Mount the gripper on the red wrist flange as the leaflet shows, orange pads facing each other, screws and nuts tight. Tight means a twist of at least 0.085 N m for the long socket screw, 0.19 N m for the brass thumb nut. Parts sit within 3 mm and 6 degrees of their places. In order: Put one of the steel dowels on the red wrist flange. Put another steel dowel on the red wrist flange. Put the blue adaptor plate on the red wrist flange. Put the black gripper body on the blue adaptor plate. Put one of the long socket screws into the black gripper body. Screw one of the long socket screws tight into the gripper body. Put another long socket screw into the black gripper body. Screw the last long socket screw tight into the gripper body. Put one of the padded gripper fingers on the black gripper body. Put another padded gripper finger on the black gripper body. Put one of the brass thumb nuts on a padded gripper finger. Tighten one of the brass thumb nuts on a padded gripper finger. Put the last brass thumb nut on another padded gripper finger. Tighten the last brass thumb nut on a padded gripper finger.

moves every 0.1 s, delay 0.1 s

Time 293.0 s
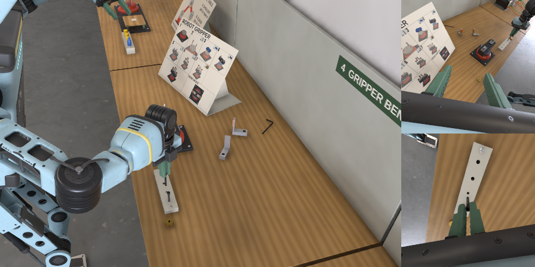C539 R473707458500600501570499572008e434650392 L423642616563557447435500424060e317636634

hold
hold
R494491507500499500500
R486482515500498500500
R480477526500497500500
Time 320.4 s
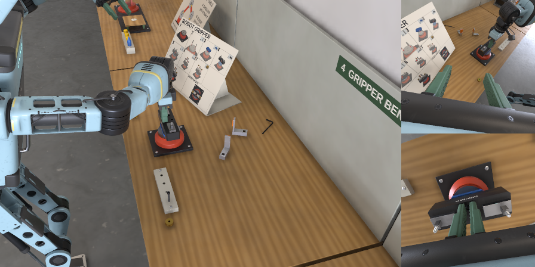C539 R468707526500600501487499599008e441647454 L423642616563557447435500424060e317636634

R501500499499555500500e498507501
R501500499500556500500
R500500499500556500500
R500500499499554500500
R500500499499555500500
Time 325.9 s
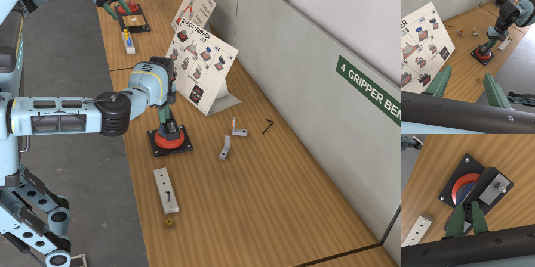C539 R469707526500600501533499594015e441648454 L423642616563557447435500424060e317636634

R500500500500448500500
R500500500500449500500
R500500500500449500500
R500500500500460500500
R500500500500480500500
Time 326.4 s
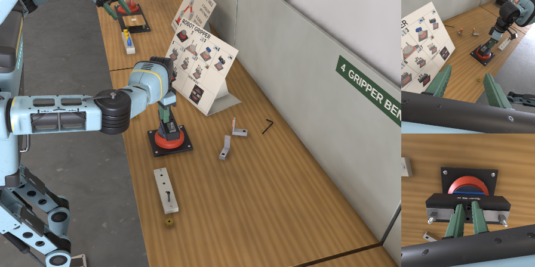C539 R469707526500600501441499581015e441646454 L423642616563557447435500424060e317636634

hold
hold
R500500500500501500484
hold
R500500500500500500500
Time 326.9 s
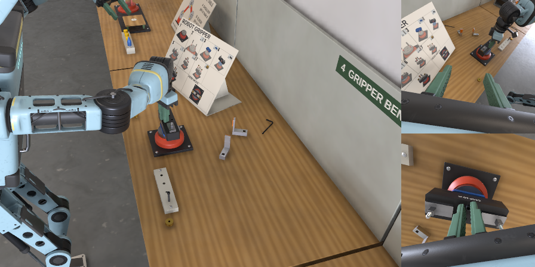C539 R468707526500600501434499575009e441646454 L423642616563557447435500424060e317636634

R501500499
R501500499500512500500
R501500499500533500500e499505500
R501500499500547500500
R501500499500552500500
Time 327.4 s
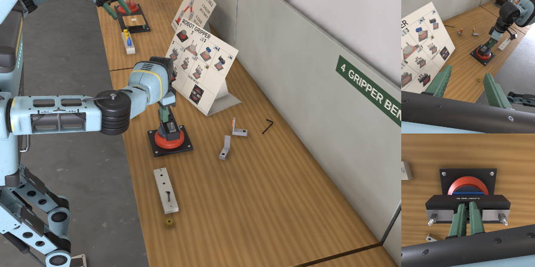C539 R468707526500600501470499595008e441647454 L423642616563557447435500424060e317636634

R501500499500553500500
R501500499500553500500
R501500499500553500500
R501500499500553500500
R501500498500552500500
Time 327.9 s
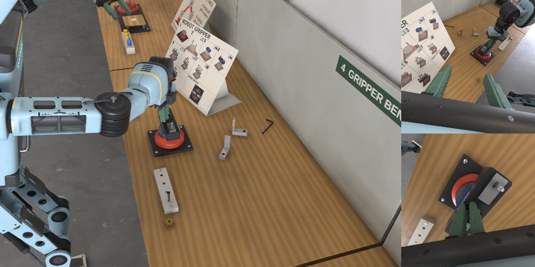C539 R468707526500600501556499583007e441648454 L423642616563557447435500424060e317636634

R501500498500552501500
R501500498499553501500
R501500498499553500500
R500500498499553500500
R500500498499553500500e498508500
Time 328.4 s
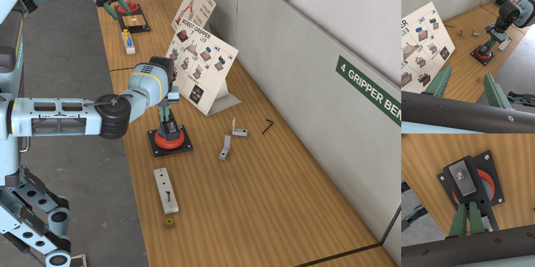C539 R469707527500600501600500499007e440650455 L423642616563557447435500424060e317636634

R500500498499553500500
R500500498499552500500
R500500498500552500500
R500500498500552501500
R499500499499553501500
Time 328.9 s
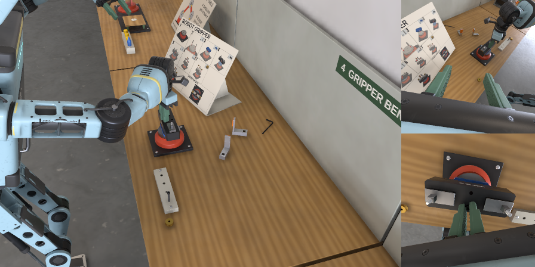C539 R469707526500600502553501416007e439654455 L423642616563557447435500424060e317636634

R499500499499553501500
R499500499500553500500
R500499499500553500500
R500499499500553501500
R500500499499553501500
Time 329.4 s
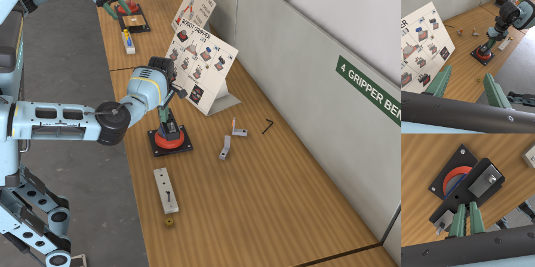C539 R469707526500600502449501414009e438657455 L423642616563557447435500424060e317636634

R499500500499552500500e495509504
R499500500500553500500
R500500500500552500500
R500500500500552501500
R500500500500541500500
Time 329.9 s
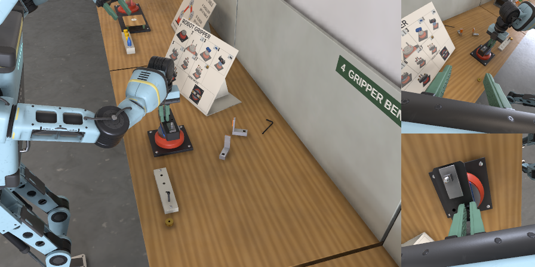C539 R469707526500600501401500485008e436661457 L423642616563557447435500424060e317636634

R500500500500520500500
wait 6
R500501501
hold
hold
R500501500500500500510
R500501500500500500508
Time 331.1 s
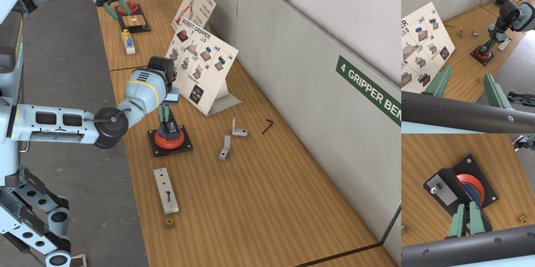C539 R469707526500600501401500513008e435662457 L423642616563557447435500424060e317636634

hold
hold
R500500500500496500500
R500500500500479500500
R501500500500461500500
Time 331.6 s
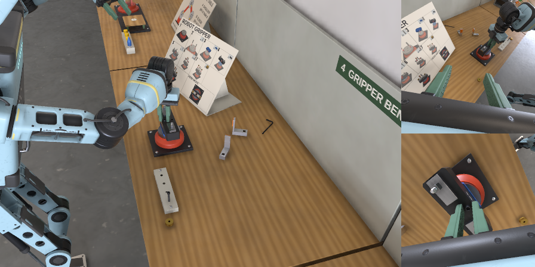C539 R469707526500600501401500510016e435662457 L423642616563557447435500424060e317636634

R501499500500452500500
R500500500501451500500
R500500500501451500500
R500500500500450500500
R500500500500452499500
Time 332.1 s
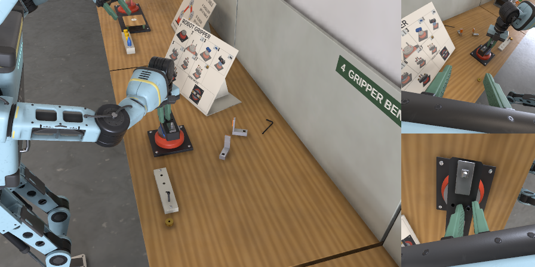C539 R469707526500600502427501431016e437659456 L423642616563557447435500424060e317636634

R500499500500454499500
R500493500500470500500
R500486500500487500500
R500480500500491500500
R499478500500488500500
